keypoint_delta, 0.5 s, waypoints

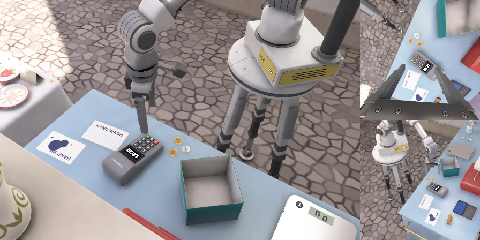R -79 577 506, 0 100 0, -15 0 -99, 80. Camera 1593, 0 76 65, 100 0 0

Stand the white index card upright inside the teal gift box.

R405615539525501492474500507
